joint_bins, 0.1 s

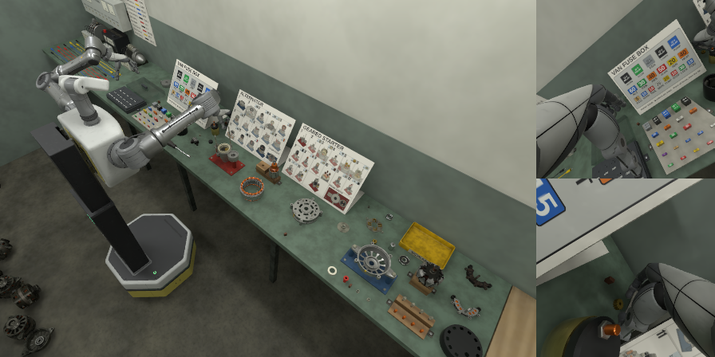R joints 99 25 -111 68 -113 53 -116, 747 -44 27, 8 -34 -94, 98 19 1, 17, tips 16 28 122, 17 75 124, 7 47 80, -11 43 71. L joints -9 85 44 138 87 -89 43, 431 458 305, 0 0 -100, -100 0 0, 104, tips 9 10 133, 25 -112 135, 6 -113 135, -11 -113 131. Torso joints 701. Base. Camera -184 -1245 1254, 48 44 -76, 69 -73 2

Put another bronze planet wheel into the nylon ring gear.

126 127 128 126 127 127 128 43 128 128 128 128 128 128 128 128 128 128 128 128 128 128 128 128 128 128 128 255 128 128 128 128 128 128 128 128 128 128 128 128 128 128 128 128
